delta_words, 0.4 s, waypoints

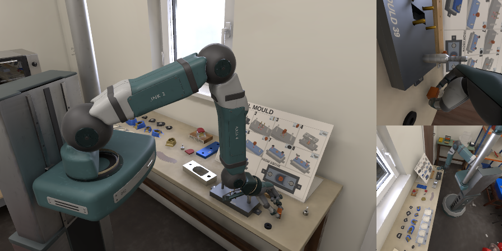R 299 659 701, 57 74 -36, 53 0 85, 14, tips 15 26 125, 15 66 126, 7 44 74. Base. Camera 682, -1 43 90, 100 2 0

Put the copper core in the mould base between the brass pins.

R right 0 tipaway 0 close 14t500505499i500496499m500500497 B500500500
